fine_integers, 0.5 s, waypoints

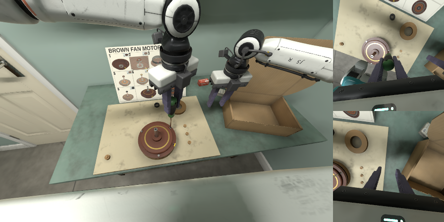R 456 -267 130, 1 0 -100, 1 -100 0, 50. L 387 -48 217, 0 0 -100, 56 -83 0, 33. Base. Camera 143 -7 532, 59 -5 -81, -9 -100 0
45638,-26715,12994,31404,107,88,5004,38697,-4825,21745,-30005,-9193,21,3254,0,0,0

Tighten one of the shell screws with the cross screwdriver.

45630,-26724,13103,31403,108,87,5004,38697,-4825,21345,-31029,-4672,59,2256,-39,6,2
